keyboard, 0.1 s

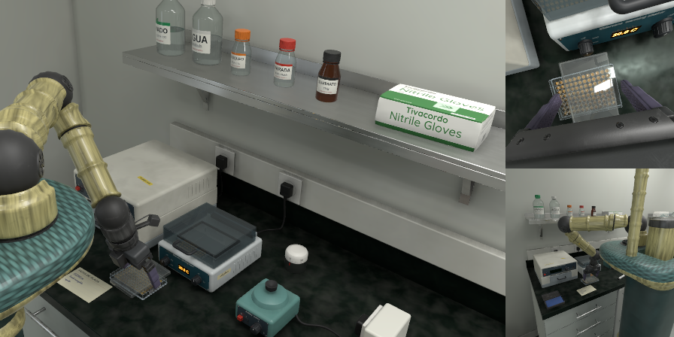R -237 855 1041, 20 95 24, 78 -1 -63, 110. Camera 1796, 3 46 89, 100 -6 0

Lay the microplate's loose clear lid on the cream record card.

> s1 x29
